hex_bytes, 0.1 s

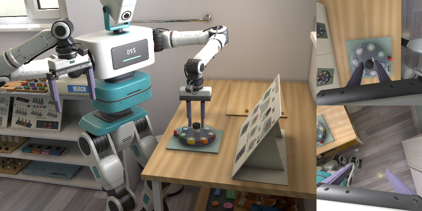R -323 444 1108, 0 100 0, -72 0 -69, 128. L 119 665 1315, 0 100 0, -97 0 23, 43. Base. Camera 748, -3 40 92, 100 7 0

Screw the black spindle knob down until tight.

80080080080080080000080080080080080078FA0F800800800
